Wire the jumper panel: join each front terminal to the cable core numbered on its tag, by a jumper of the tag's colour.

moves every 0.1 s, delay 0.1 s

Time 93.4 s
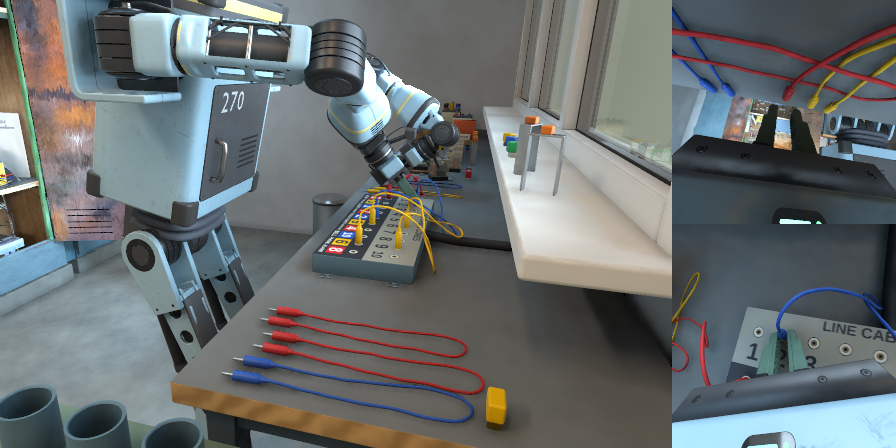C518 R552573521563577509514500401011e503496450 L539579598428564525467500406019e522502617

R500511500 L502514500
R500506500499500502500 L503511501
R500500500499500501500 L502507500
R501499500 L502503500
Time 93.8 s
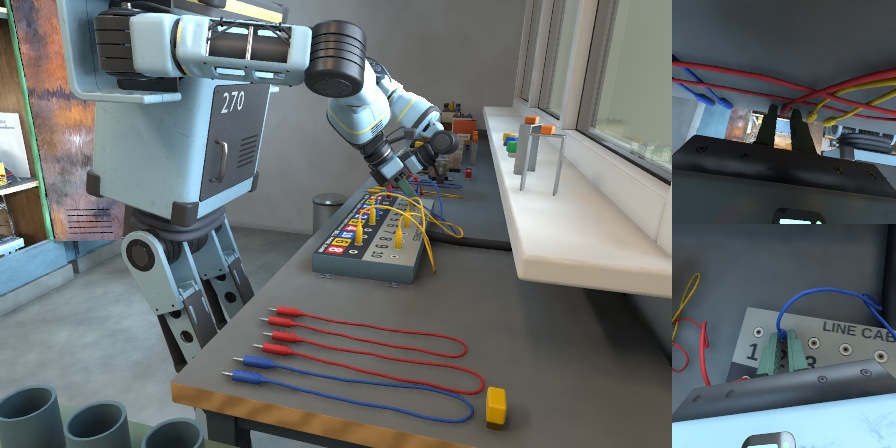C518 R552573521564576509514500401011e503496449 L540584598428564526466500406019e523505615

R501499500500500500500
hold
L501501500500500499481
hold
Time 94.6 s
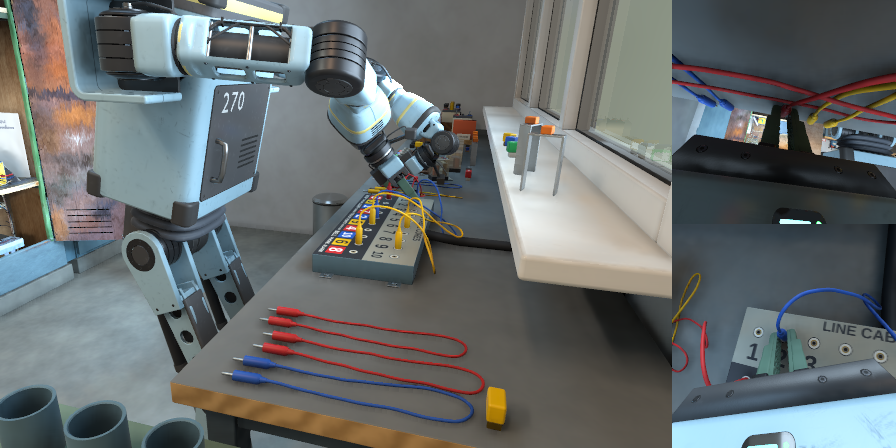C518 R552573521563577509514500401011e503496449 L540585598428564527466501406011e523505615

hold
hold
R500499500500500500513 L500497499
L500491498499500499500
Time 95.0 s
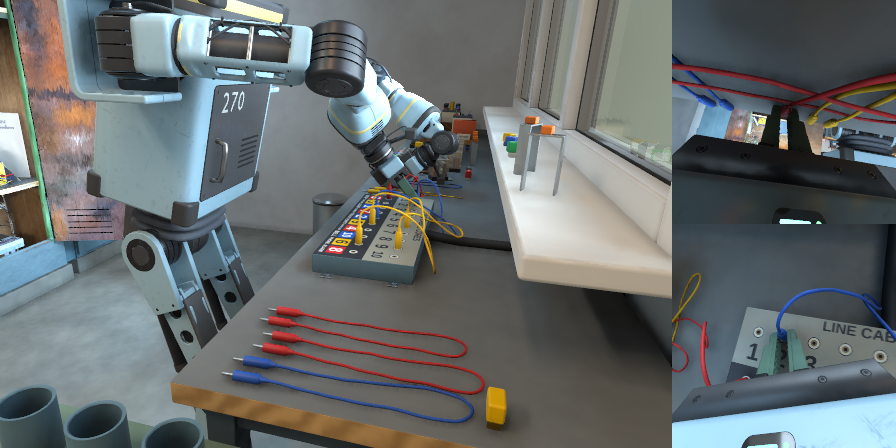C518 R552573521563577509514500401012e503496449 L540585598428564527465501406011e523505615

L500479496497501496500
R499501500 L499469493495502492500
R497497500500500502500e500494501 L500460490493502488500
R494492499499500505500e501489499 L500456487492502486500
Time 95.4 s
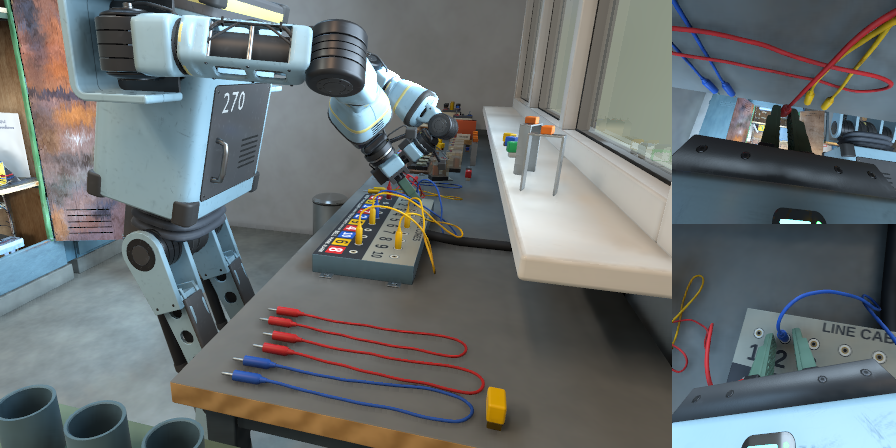C518 R552572521563577509514500401024e503496449 L540574596435572525463499407011e520499621

R490483497499500509500e500483495 L501454485491502485500e481474525
R488476495499501512500e499479491 L501457484491503486500
R489465492499501513500e498473488 L502463477491503485500
R489462488500502515528e497474484 L502475469491503485500
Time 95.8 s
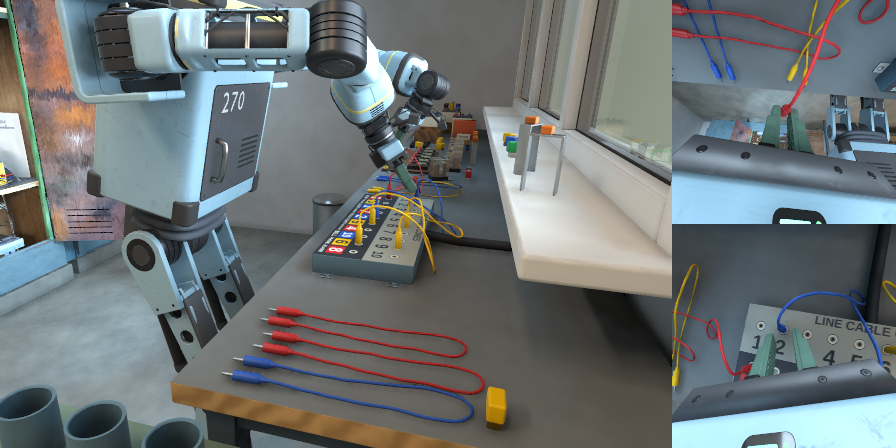C518 R548563520552585507513501401024e502488447 L541555589455588516459496409011e512488632

R489464482501503514500 L503486460491503485500
R487470475500503513500 L505492453491502484500
R482484466500503514500 L504497451492502485500
R479494459501503514500e490495462 L504496451491503484500
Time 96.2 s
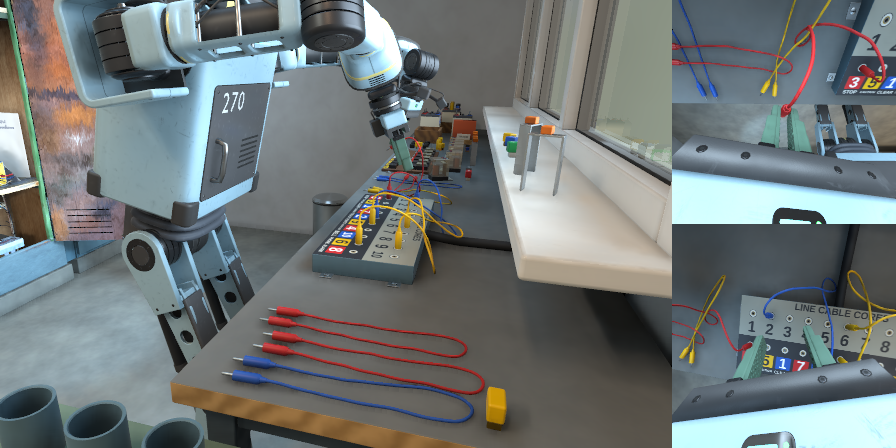C518 R542549511534594506509503400052e501479438 L543549571477597505454494411011e511485633

R477501456501503514500 L504496451491503484500
R476503454500503514500 L505496451491503484500e512495485
R476504454500503514500 L505496451491503484500e513494483
R476503454501503514500 L504495451491503484500e513496483
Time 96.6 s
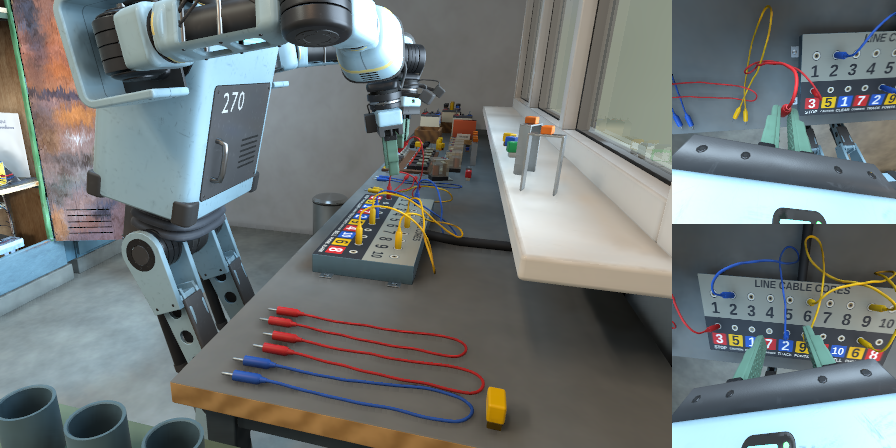C518 R532549492515599506504506400052e496478421 L544547550500600493449494414011e516484627

R476503454501503514500 L504496451491503484500e515498478
R476503455500503514500 L504497451491503485500
R476503455500503514500 L505497452491503484500
R476502454500503514500e476504470 L505500455491503484500
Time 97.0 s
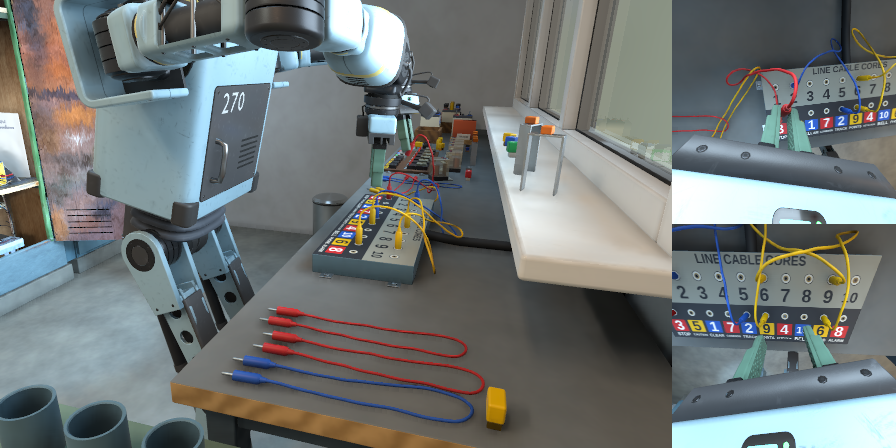C518 R522550472495600507498507400052e487480405 L546546529523595479444496417011e522483618

R476503454500503514500e475503472 L504511462491502484500
R476503455501503514500e475504474 L503522470491503484500
R476503455501503514500 L502533479492503486500
R477502455500503513500 L502538487494502488500
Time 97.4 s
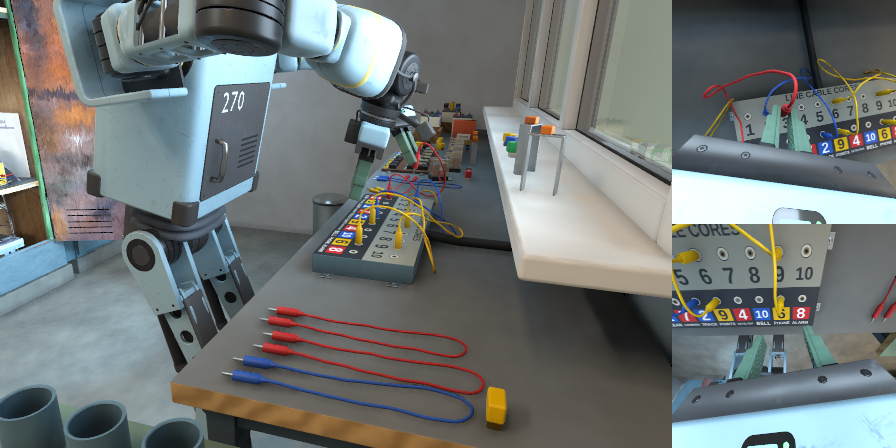C518 R512552452475596510492508401052e476482392 L547552513543584466440498420011e528488608

R477502455500503513500 L501536494496501492500
R476502455500503514500 L500530498498501496500e499521498
R476501455500503514500 L500521500499501498500e500512498
R477503455501503514500e480503487 L501513501500500499500
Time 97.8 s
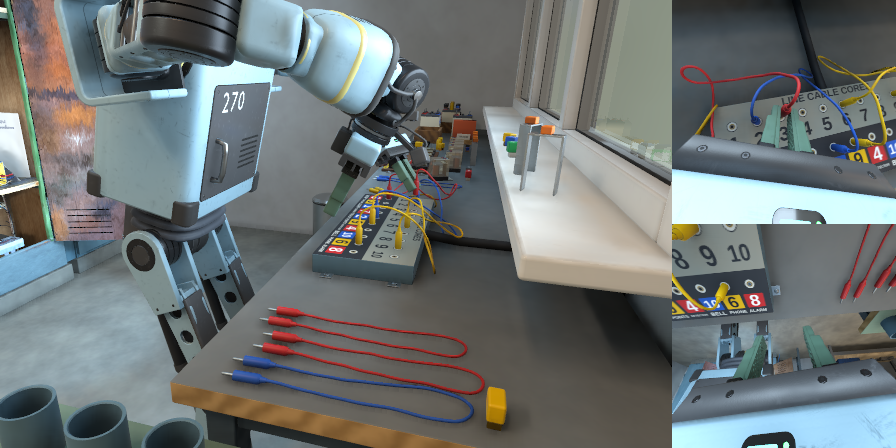C518 R502553432457589512486506401052e465485383 L547565510550577460438500422011e528500606

R478507457501502514500
R480510461500502513500 L501500500
R483522468500503513500
R486532474500503513500
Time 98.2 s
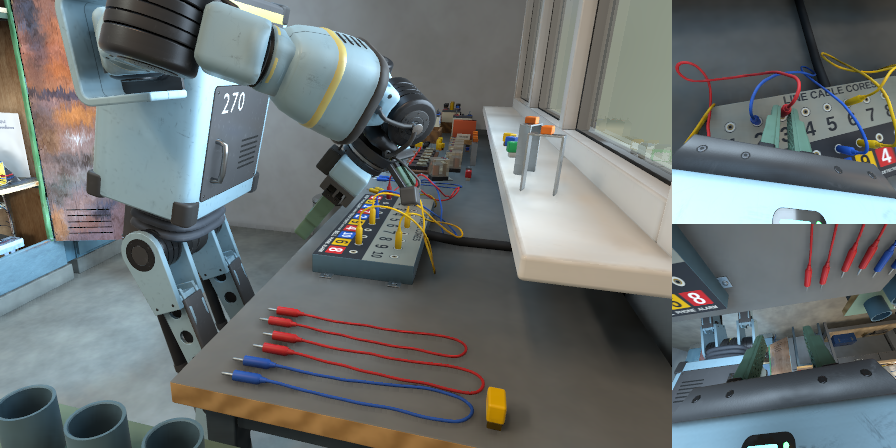C518 R492557414440579515481504402052e458488378 L548568510551577460438500421011e528502606

R489538478500502513500
R491537482500502511500 L500500500
R493529487500502508500e511516508
R495519492500501505500
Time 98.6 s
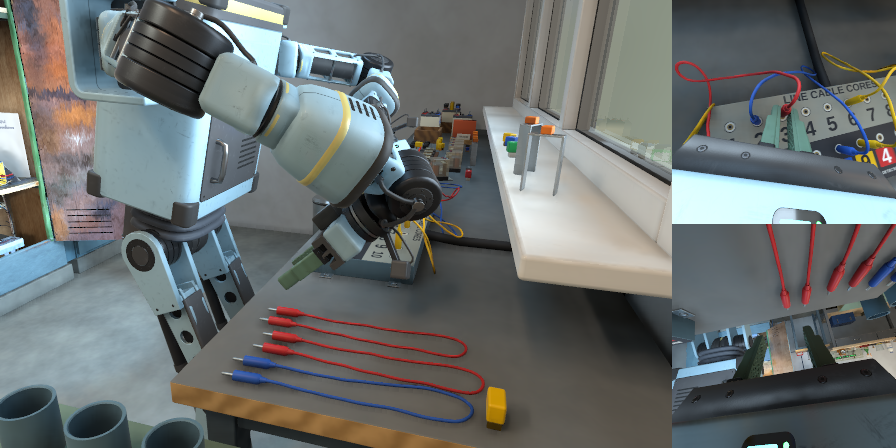C518 R488572405428567518476501403052e461498380 L548568510550577461438500421011e528502606

R498509497500500502500
R499503499500500501500
hold
hold
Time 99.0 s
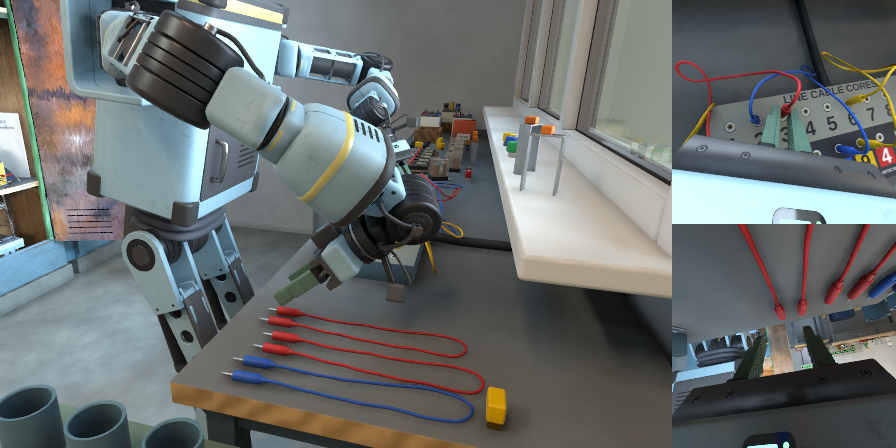C518 R487576403425564519476500403052e463500382 L548568510550577461438500421011e528502606

L499501500499500500500
L499503499497500500500
L499504499497500499500
L499505500497500499500
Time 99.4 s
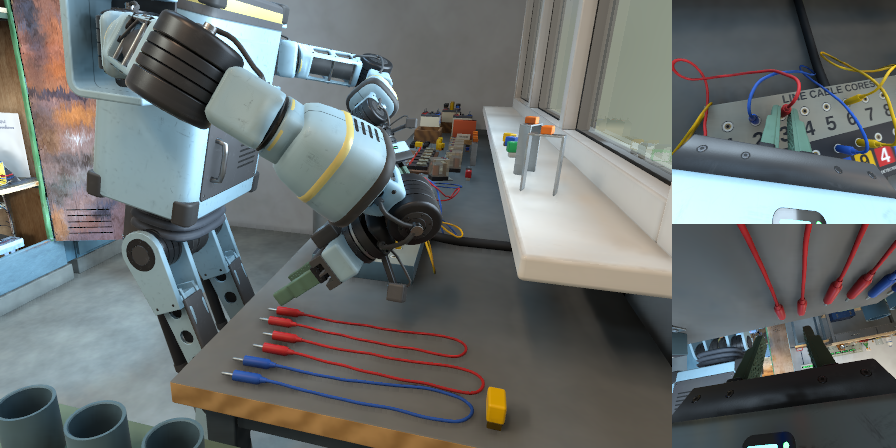C518 R487576403426564518476500403052e463500382 L547569510550576459438498421011e528502606

L499505500
L500506500
L501506500
L500505500
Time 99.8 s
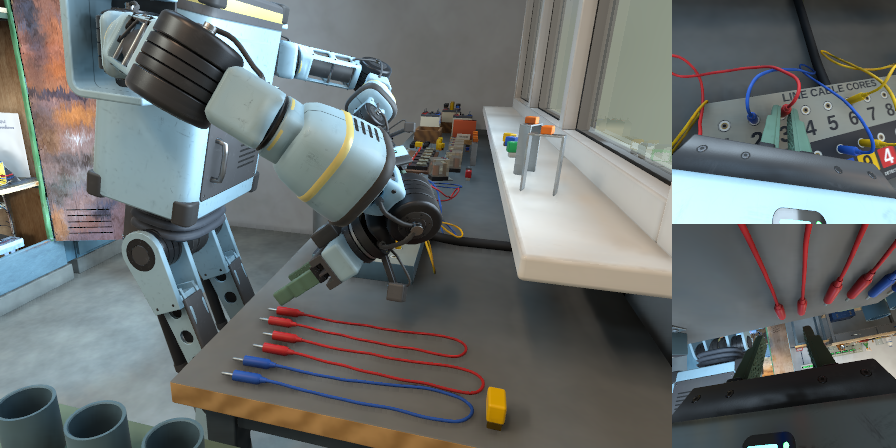C518 R487576403426564518476500403052e463500382 L547571510551575457438497421011e527505607

L500503500
hold
L500502500
hold
R500501500500500500467 L500503500
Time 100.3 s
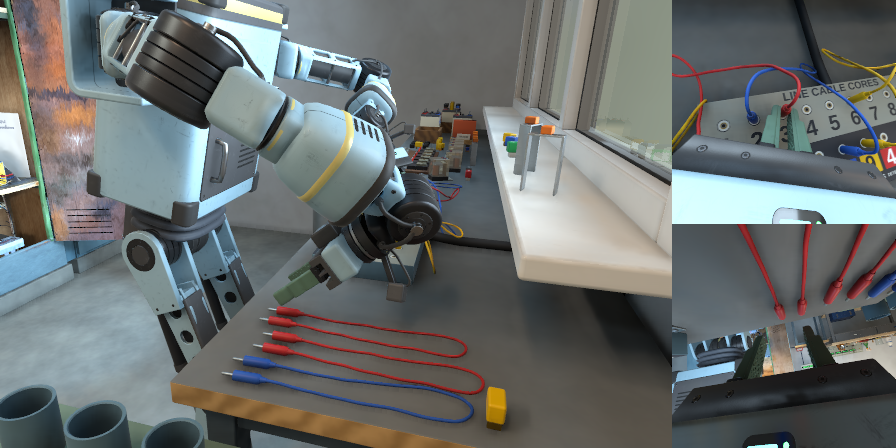C518 R487576403426564518476500403052e463500382 L547572510551574457438497421011e527506607

R500503500 L500507500501500501500
R501506500500501500500 L500512500501500502500
R501509499 L500514500501500502500
R501512499500501500500 L499515501502500502500
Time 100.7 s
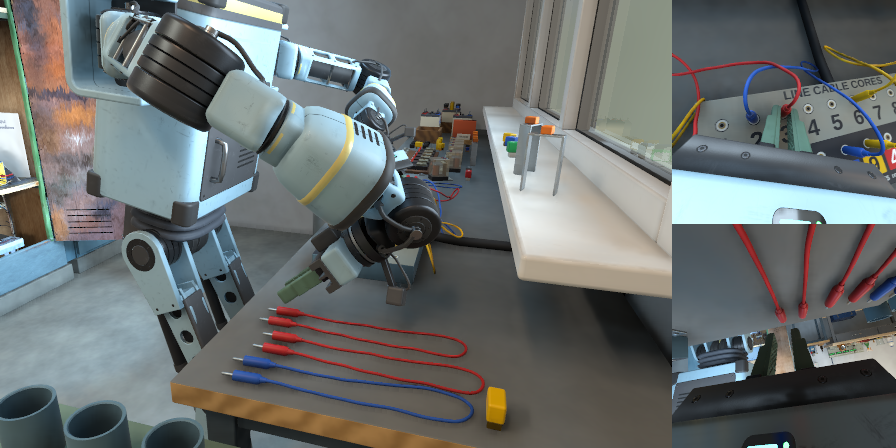C518 R487577403426564519475500403019e463501382 L547574510551575457438497421011e527507607

R501514499500501500500 L499512501
R501514499 L499511501
R501510499 L499505501501500502500
R501507500 L499500500500500501500
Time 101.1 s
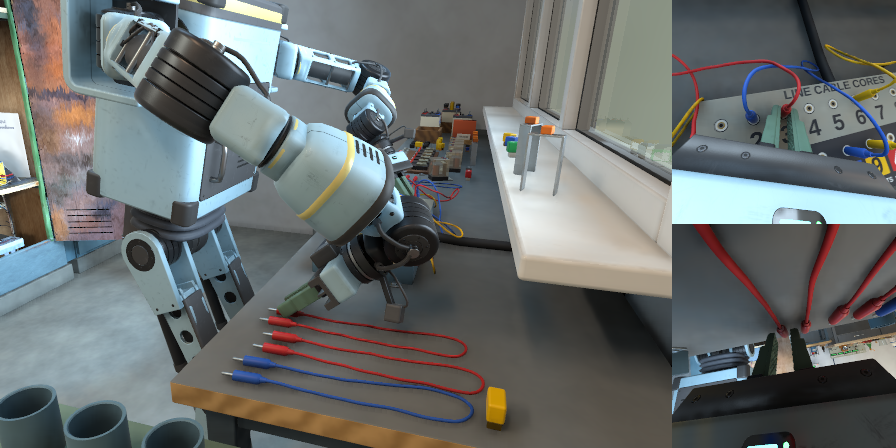C518 R486583403426564520474500403019e464505384 L547574510551575457438497421011e527507606

R501503500 L499499500
hold
L499499500500500500500
R501503500500500499481
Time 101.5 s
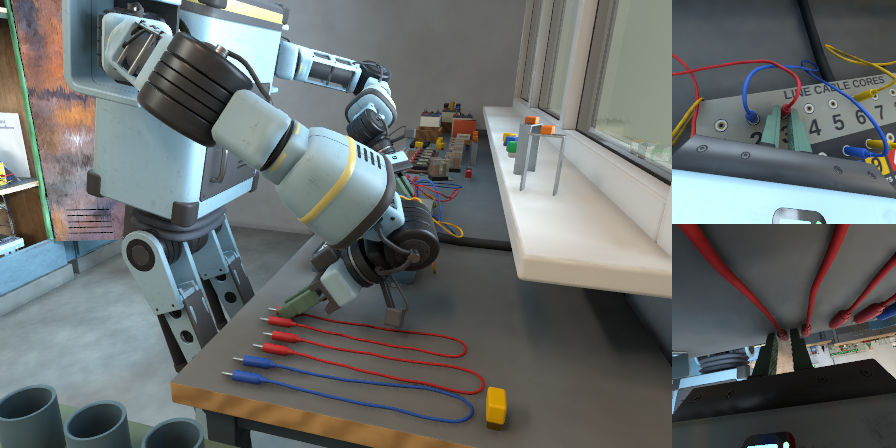C518 R487584403425564520474500403019e465506384 L547574510551575457438497421011e527508606

hold
hold
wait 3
R500498499499500499500 L499499500500500500513
R501492500499500498500
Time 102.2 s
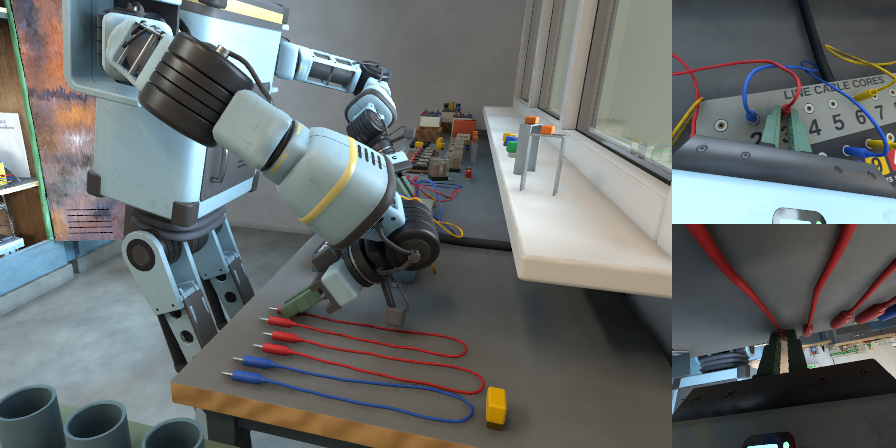C518 R487584403425563520474501403011e465506384 L547574510551575457438497421011e527508607

R502480502499499494500
R503470505499498490500e485475487 L499498501500500501500
R506461508499498486500e480470486 L497495502502500502500e502490499
R507457510499497484500e476472486 L495489504504501504500e503483500
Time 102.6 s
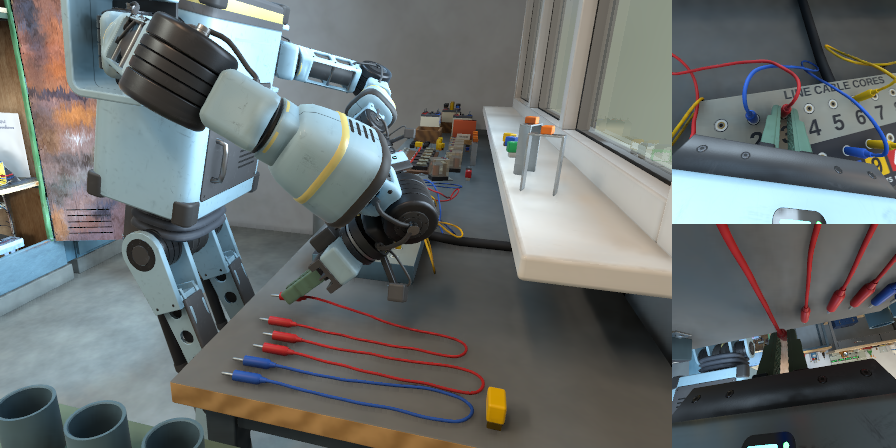C518 R488576404431570518476501403011e460499380 L547574510551575457438497421011e527508607

R508456510499497483500e475475488 L492478508506501507500e503474502
R508459512499496483500e478479491 L492473512510502509500e503468502
R514464517500496482500 L496462513513505508500e502459502
R518474522500496482500 L499457515514508507528e499456503
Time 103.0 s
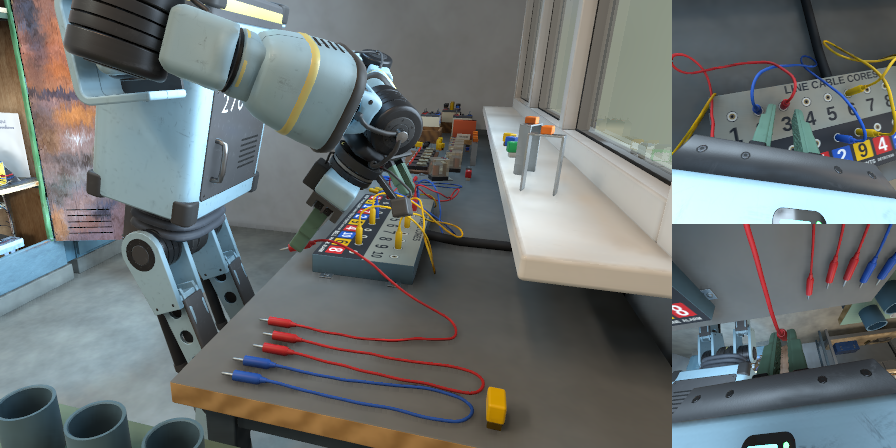C518 R491557409451586514482505402011e450488375 L544566513543583464437499422024e528497607

R523486529499497483500 L503462522515509507500e496461507
R527492535499497482500 L505470530516510506500e493470511
R529496539499496482500 L507484540516510506500e489481517
R530496539499496481500 L510495547515510505500e486489523
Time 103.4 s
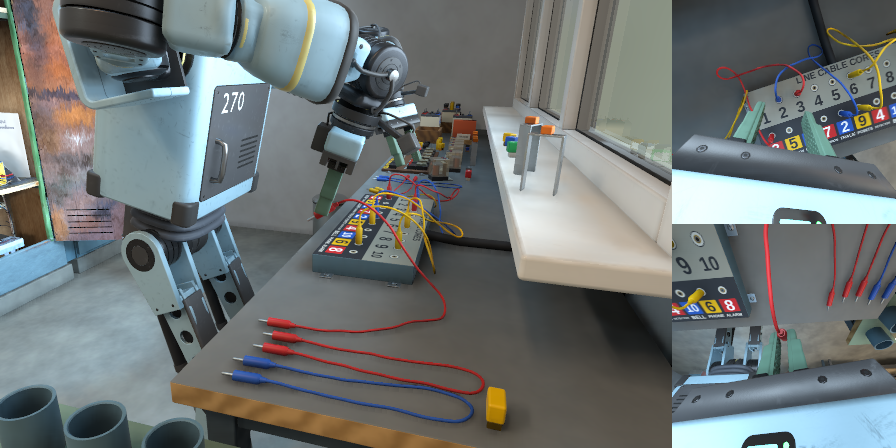C518 R501549421474596510489508401011e450484375 L545550522531593479427509432052e526481610

R530497539499497481500 L511502551515510505500
R529498538499497482500 L510505553516510506500
R529496537499496482500 L510502552516511505500
R529496538499496481500e523495514 L510503552516511505500e488497516
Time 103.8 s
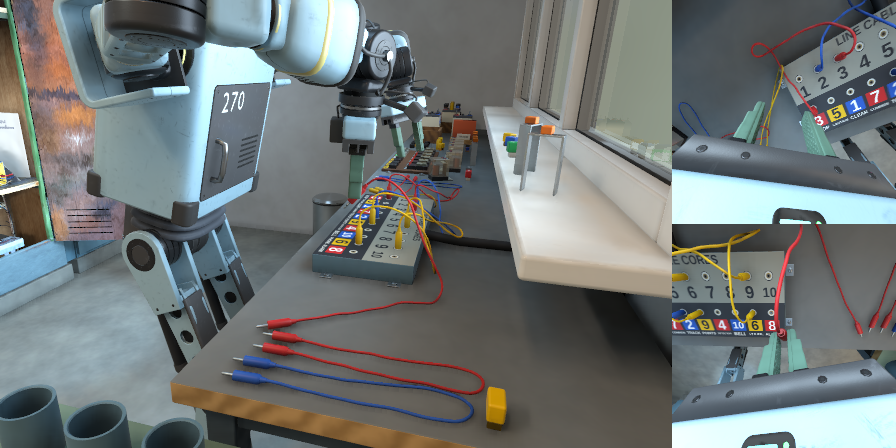C518 R514547438501600508496508400011e459482380 L550550544522598497417517447052e520479620

R529496538499496481500e524495516 L510504553516510505500e489498514
R530496538499496481500e525497518 L511504553516510505500e490500513
R529498537499496482500e525500519 L511504552516510505500e490501512
R527502535499497482500e524504520 L511503552516510505500e491501511
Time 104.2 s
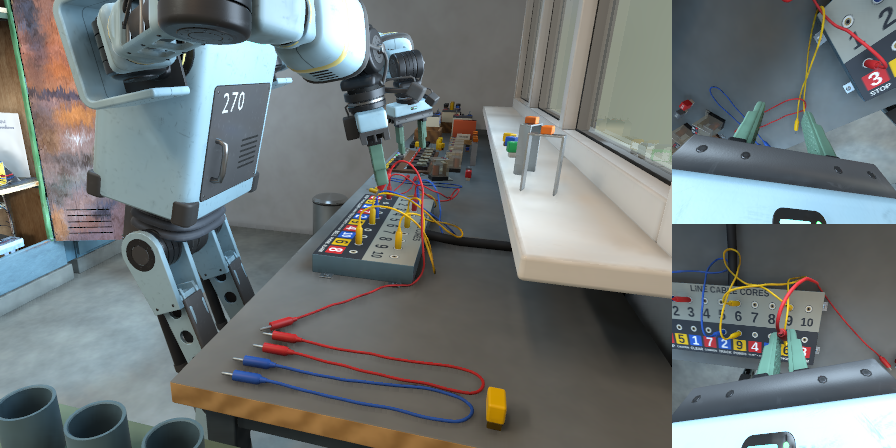C518 R526545455528596507504506400011e470480387 L554551567515597517408520466052e515478627

R523511529499497481500e520512516 L510503553516510504500e491502511
R518522522499496482500e516521512 L510504553516510505500e491502510
R512532515500496484500e511529508 L510503552516510505500e492505510
R508536510500497486500e506532506 L511502551516511505500e491510511
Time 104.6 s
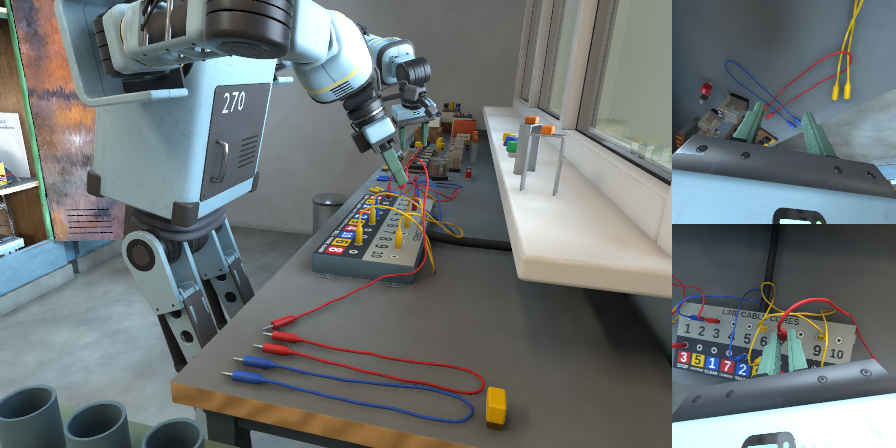C518 R537552469554584508512502401011e480488395 L560553593512591540403519487052e510480633

R504534505500498491500 L510506551516511505500
R502528502500499495500 L510510548516510504500
R500521501 L508521541516510504500e500515502
R500513500 L507532533516510505500e505519497
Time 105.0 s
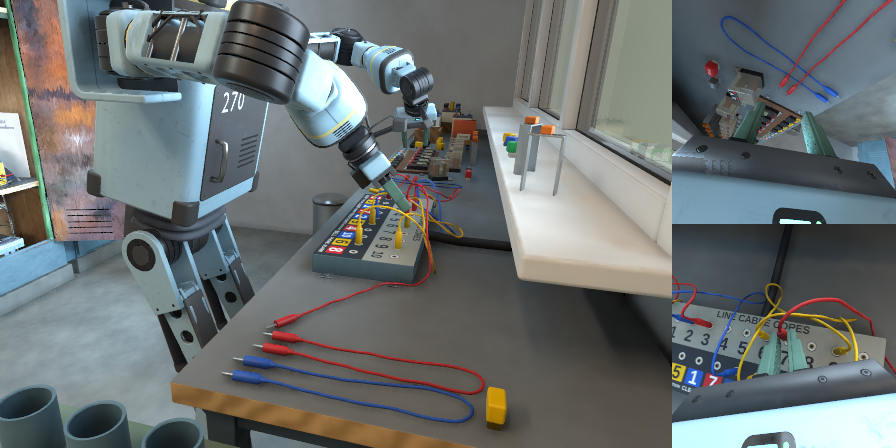C518 R539564471563577509514500401011e481497396 L564555612513582556401513504052e507483636

R500506499 L506539527515510505500e508523494
L506538522514509504500e509524492
L503532516511507503500e506522494
L502520510507505501500
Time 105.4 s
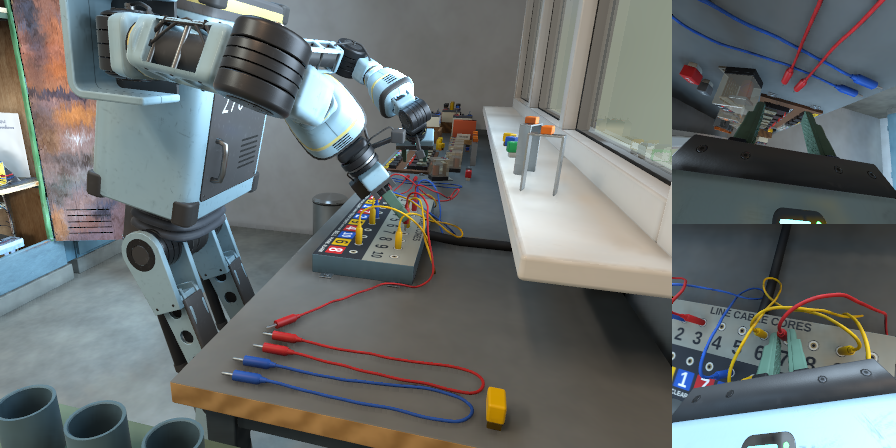C518 R538568471563577509514500401011e481500397 L566571624517569571402503520052e510493634

L501510505
L500504501501501500500
hold
hold
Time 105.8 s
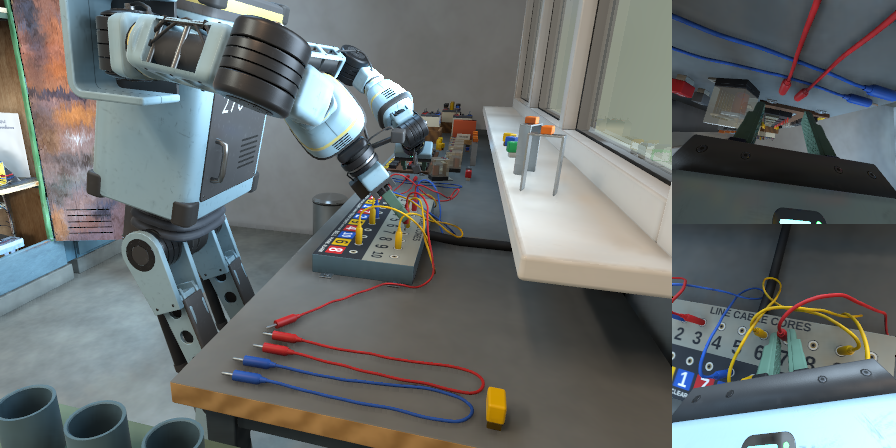C518 R538567471563577509514500401011e481499397 L567576627519564574403500525052e511496632

R500501500499500499500
R499502499
R499504499499500499500
R500506499
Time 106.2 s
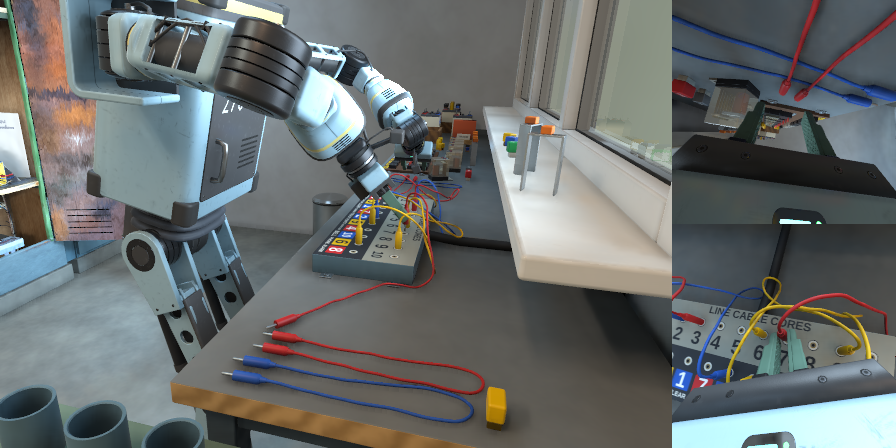C518 R538568471564576509514499401011e481500397 L567576627519564574403500525052e511496632

R500507500
R500506500
R501505500
hold
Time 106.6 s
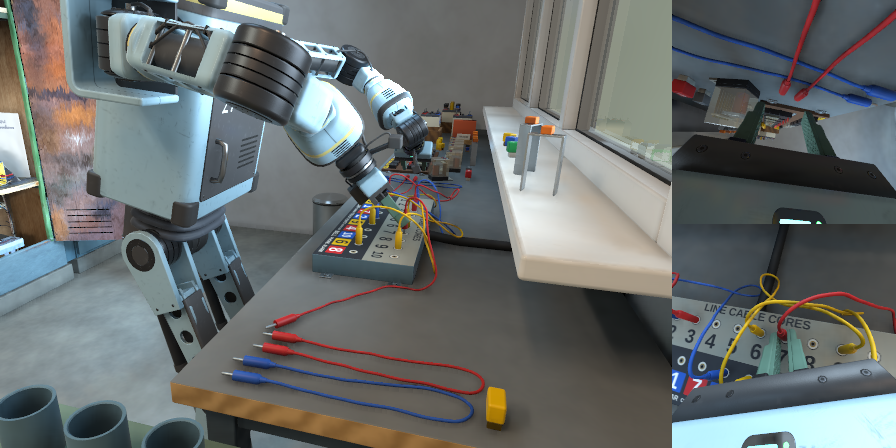C518 R538570470565576508514499401011e481502397 L567576627520564574403500525052e511496632

hold
hold
hold
hold
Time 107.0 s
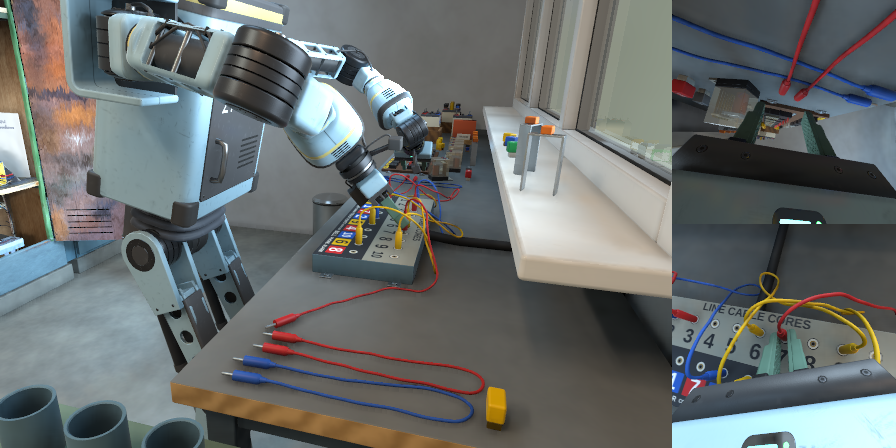C518 R538571470564576508514499401011e481502397 L567576627519564574403500525052e511496632

R500506500500500501500 L501503500500500501467
R500512500500500502500e503502504 L503506500500501501500
R500514500 L504509500500502500500
R500515500500500503500 L504512500500503500500
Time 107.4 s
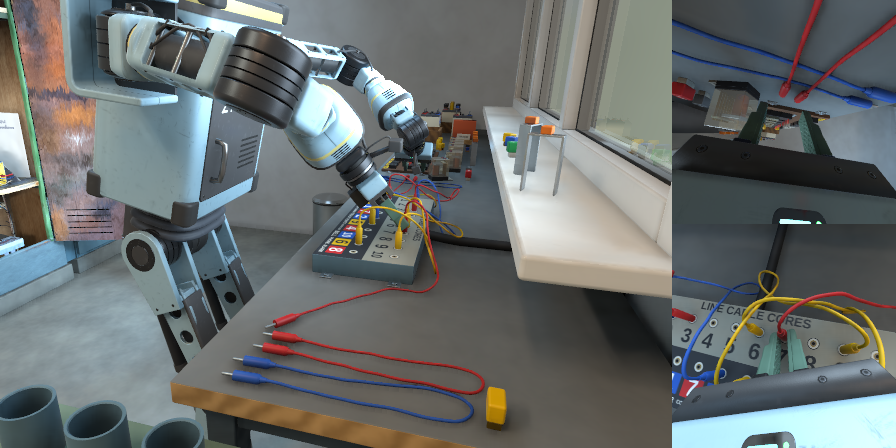C518 R538572470564576508514499401011e481502398 L567577627519564574403500526038e512497632

L504514500
L503513500500501500500
R500506500500500501500 L502511500
R500500500500500500500 L502507500
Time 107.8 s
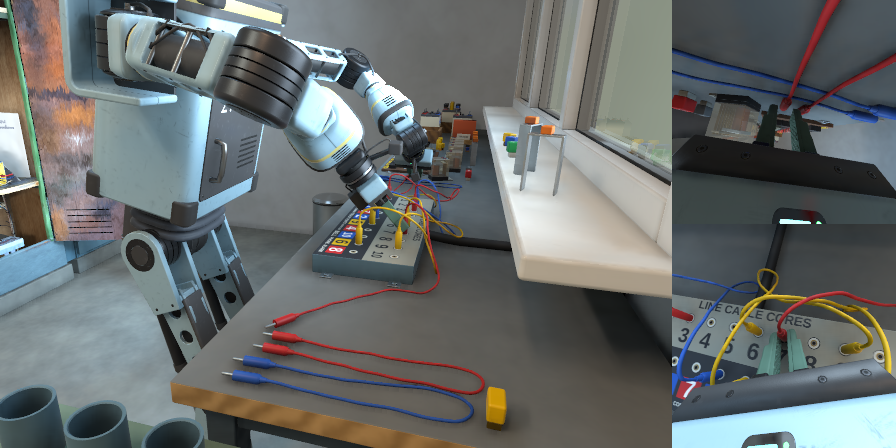C518 R538573470564576508514499401011e481503398 L568583627521564574404500528019e513499630

R500499500 L501503499
hold
hold
L501501500500500500481
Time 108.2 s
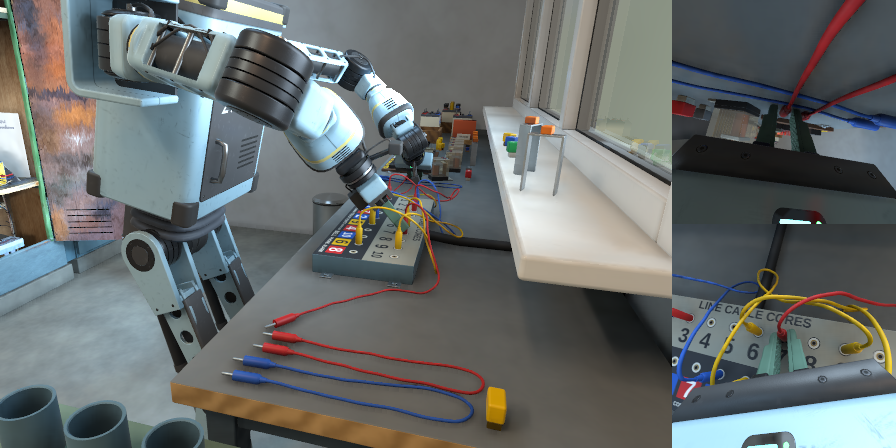C518 R538573470564576508514499401011e481503398 L568584627522564574404500528019e514500630

hold
hold
hold
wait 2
R500499500500500500513 L499497500499500500500
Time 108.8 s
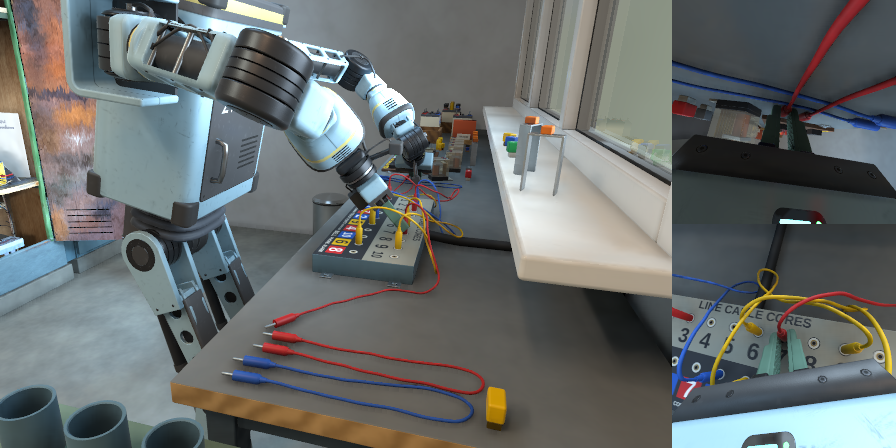C518 R538573470564576508514499401011e481503398 L569584627522564574404500528011e514500629

L499491499498500500500
L499479496496498499500
L498468492493496498500
R497497499499500502500 L498459489489493497500
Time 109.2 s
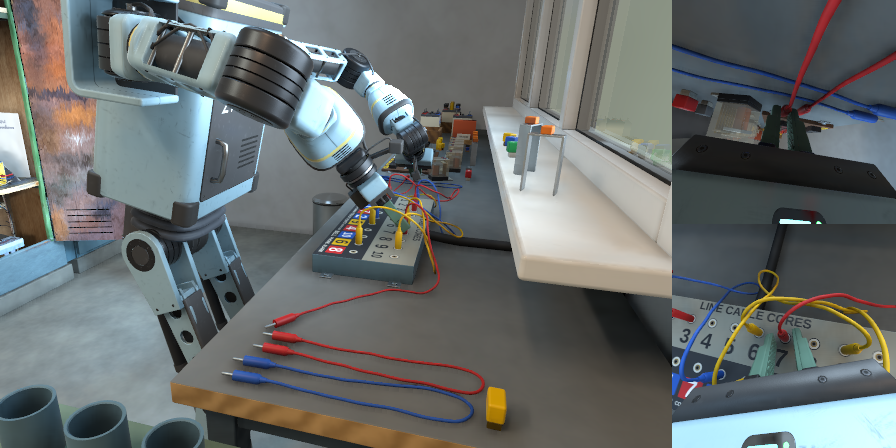C518 R538572470564576508514499401024e481503398 L568580626521566572404501527011e512498632

R494491498499500506500 L497455487487492496500
R490482497498500510500 L497454485487492496500e485482513
R487474495496499514500 L497457483487492496500e488484510
R488465491495497516500 L496466475486491496500e494489505
